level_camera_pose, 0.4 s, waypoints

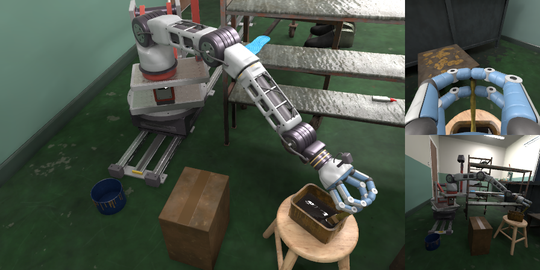R 389 706 490, 60 34 -73, -77 0 -63, 0, tips 19 -8 130, 18 5 130, -18 11 131, -18 -10 131. Base. Camera 1228, -5 66 75, 100 7 0
R597676372560534427423500437000t500500500i500500500m500500500r500500500 B500500500

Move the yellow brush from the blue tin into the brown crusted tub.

R599687370561530426423500437000t500502499i500497498m500496498r500503498
